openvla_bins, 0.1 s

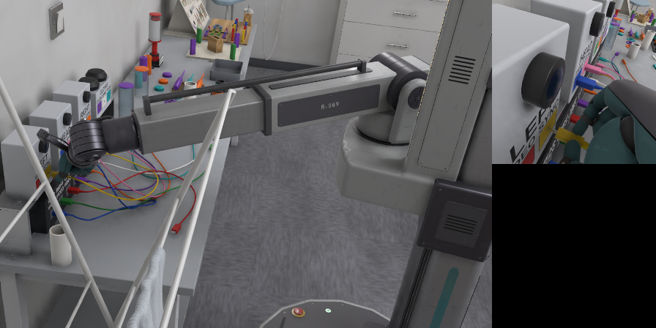R -443 35 1355, -55 72 43, 5 -48 87, 0, tips 18 37 104, 19 58 104, 7 32 69, -8 28 64, -17 31 56. Base. Camera 874, 10 -87 -48

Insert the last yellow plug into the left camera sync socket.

126 128 128 129 128 129 0 128 129 127 128 127 127 128 128 128 128 128 128 128 128 128 128 128 128
